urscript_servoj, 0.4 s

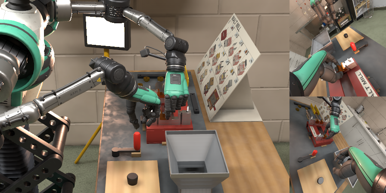R joints -26 82 42 132 88 -63 3, 415 -270 203, 0 0 -100, 82 57 0, 18, tips 15 31 124, 23 63 125, 6 64 125, -10 40 66, -21 39 60. L joints 95 19 -95 77 115 -55 -41, 503 -77 112, -9 0 -100, 1 100 0, 10, tips 15 -29 124, 15 -62 125, 7 -45 63, -10 -42 56, -22 -42 51. Torso joints 216. Base. Camera 385 -1299 858, 3 87 -49, 100 -4 0
servoj([-0.4511, 1.4350, 0.7400, 2.3047, 1.5428, -1.0955, 0.0520]) # right
rq_move(208) # right
set_thumb([0.015, 0.031, 0.124]) # right
set_index([0.023, 0.063, 0.125]) # right
set_middle([0.006, 0.064, 0.125]) # right
set_ring([-0.010, 0.040, 0.066]) # right
set_little([-0.021, 0.039, 0.060]) # right
servoj([1.6565, 0.3316, -1.6611, 1.3445, 2.0041, -0.9679, -0.7076]) # left
rq_move(230) # left
set_thumb([0.015, -0.029, 0.124]) # left
set_index([0.015, -0.062, 0.125]) # left
set_middle([0.007, -0.045, 0.063]) # left
set_ring([-0.010, -0.042, 0.056]) # left
set_little([-0.022, -0.042, 0.051]) # left
set_torso([0.216])
set_base([0.000, 0.000, 0.0000])

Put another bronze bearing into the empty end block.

rq_move(206) # right
set_little([-0.022, 0.039, 0.060]) # right
servoj([1.6556, 0.3306, -1.6614, 1.3430, 2.0029, -0.9676, -0.7083]) # left
rq_move(216) # left
set_thumb([0.015, -0.025, 0.124]) # left
set_index([0.015, -0.065, 0.126]) # left
set_little([-0.022, -0.042, 0.050]) # left
